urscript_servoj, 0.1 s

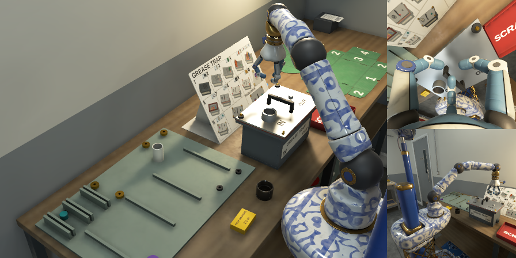R joints 17 43 -37 62 24 82 111, 519 -332 246, 1 -1 -100, -94 -33 -1, 32, tips 0 -24 133, 20 12 133, -21 12 132. Torso joints 578. Base. Camera -132 975 1057, 50 -64 -59, -79 -61 -1
servoj([0.2911, 0.7432, -0.6499, 1.0798, 0.4275, 1.4242, 1.9416])
rq_move(198)
set_thumb([0.000, -0.024, 0.133])
set_index([0.020, 0.012, 0.133])
set_middle([-0.021, 0.012, 0.132])
set_torso([0.578])
set_base([0.000, 0.000, 0.0000])

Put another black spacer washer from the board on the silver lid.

servoj([0.1551, 0.6217, -0.6525, 1.2696, 0.3681, 1.3588, 1.9156])
rq_move(199)
set_thumb([0.000, -0.023, 0.132])
set_index([0.021, 0.011, 0.132])
set_middle([-0.021, 0.012, 0.133])
